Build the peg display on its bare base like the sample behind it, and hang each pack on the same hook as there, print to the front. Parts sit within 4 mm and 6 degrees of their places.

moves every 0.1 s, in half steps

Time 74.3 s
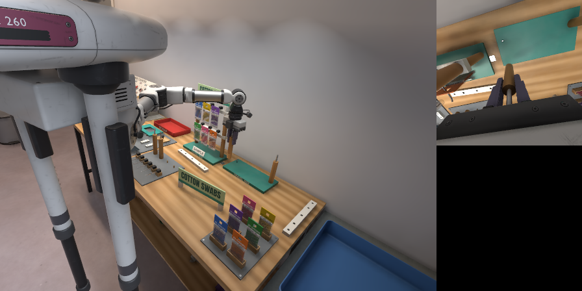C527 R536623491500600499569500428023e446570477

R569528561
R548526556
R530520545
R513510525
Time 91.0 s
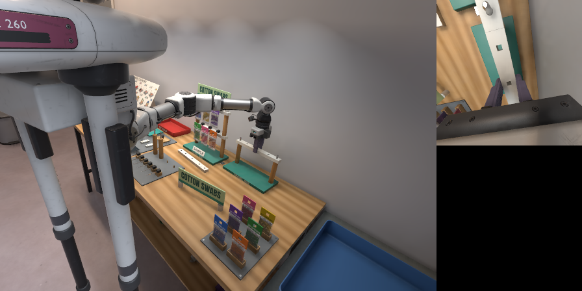C527 R566627483501600500571499570027e476572469

hold
hold
hold
hold
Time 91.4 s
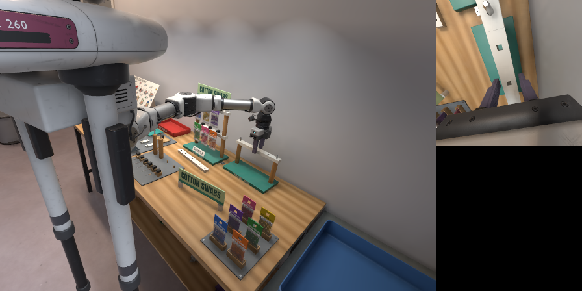C527 R566627483501600500571499570040e476572469

hold
hold
R500482500500500500494
R494466499500502500500
R461464491500512500500
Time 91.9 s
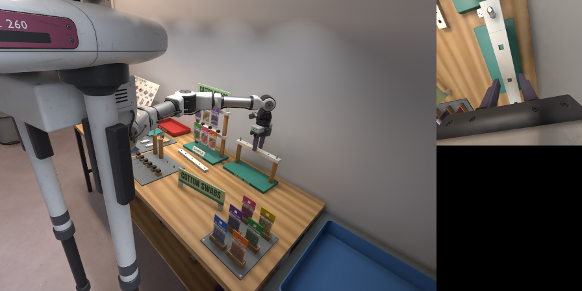C527 R566623483500600501572499569037e476570469

R425476483499526498500e415498532
R398484478499534498500e394504538
R391492476500538500500
R391498476500540500500
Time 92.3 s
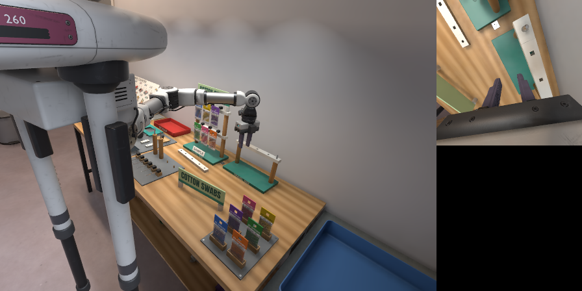C527 R545620478501600501587499550034e457569475

R394506476498542501500
R396510477498540501500
R398514478498540501500
R400516479497540500500
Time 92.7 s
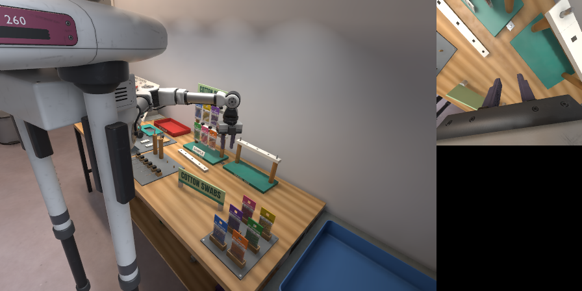C527 R524622474501600501597499524034e436571477

R403520482497542500500
R404526483500542500500
R405530485500540500500
R405534485500540500500e410528474
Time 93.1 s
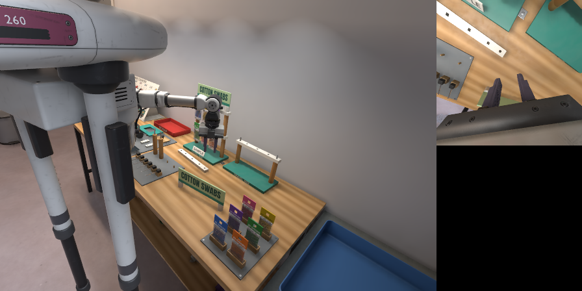C527 R505628470501600500600499495034e416574475

R406536487498540501500
R407540488500540500500
R407542488500540500500
R405544488501540502500
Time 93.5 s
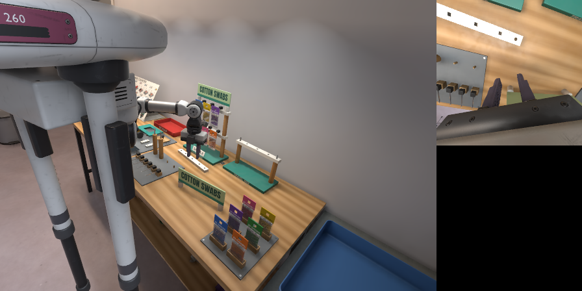C527 R485636468501600500594499467034e396580467

R401542490501540502500
R397538491500540500500e405510431
R393534489500538500500e404510419
R393528486500536500500e408504411
